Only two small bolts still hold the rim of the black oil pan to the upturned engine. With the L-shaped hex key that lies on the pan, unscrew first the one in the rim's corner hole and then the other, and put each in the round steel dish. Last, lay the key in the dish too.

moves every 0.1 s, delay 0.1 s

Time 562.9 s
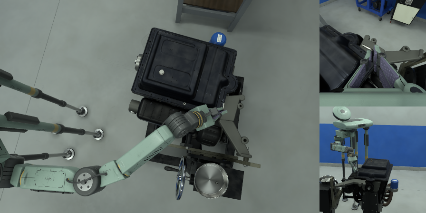C580 R560719284576559527535498406004e437695221

R500503500
R500503500
R500503500
R500503500
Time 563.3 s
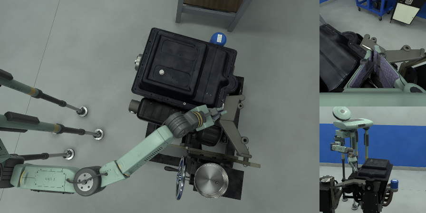C580 R560720284576559527535498406004e437695221

R500502500
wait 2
R500501500
R500500500500499500511
hold
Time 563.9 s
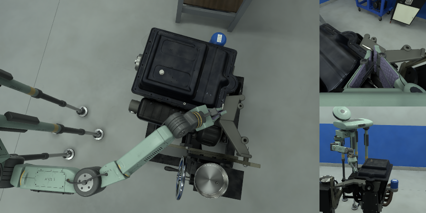C580 R560720284576559527535498406004e437696221

R500499500500500500500
hold
hold
hold
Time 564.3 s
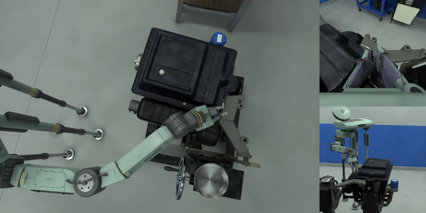C580 R560720284576558527535498406017e437695221

R496497498
R491494496500499500500
R485492494500495499500
R478493492500490498500
